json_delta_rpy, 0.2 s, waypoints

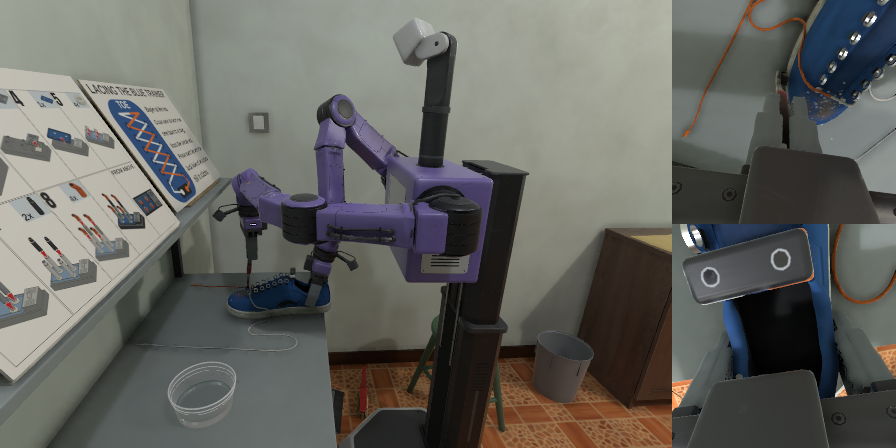R 348 -43 42, 28 1 -96, 1 -100 -1, 73. L 523 -94 146, 0 3 -100, -34 94 3, 9. Base. Camera 321 885 567, -4 -95 -31, -100 4 2

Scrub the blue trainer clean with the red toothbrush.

{"right": {"position": {"x": 2.1, "y": -2.0, "z": -5.0}, "rotation": {"roll": -0.5, "pitch": 0.5, "yaw": -1.4}, "grip": 0.67}, "left": {"position": {"x": 19.8, "y": 12.7, "z": -2.2}, "rotation": {"roll": -0.1, "pitch": -5.5, "yaw": 14.6}, "grip": 0.00}, "base": {"forward": 0.1, "left": 0.0, "turn_left": 0.0}}
